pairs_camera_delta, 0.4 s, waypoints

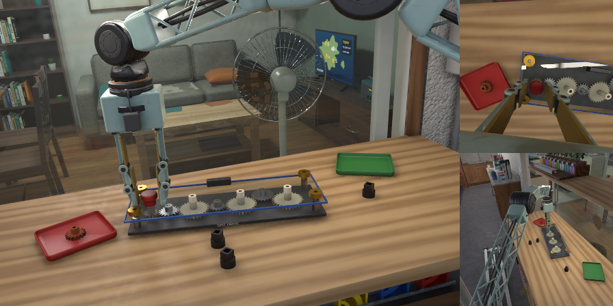R -184 92 971, 8 93 36, 99 -10 4, 47. Base. Camera 495, -7 -93 -36

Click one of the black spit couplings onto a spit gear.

position x=+0 y=-6 z=-2 rotation rx=+0.0 ry=+0.2 rz=+0.1 grip=+9 | base forward=+0 left=+0 turn_left=+0.0
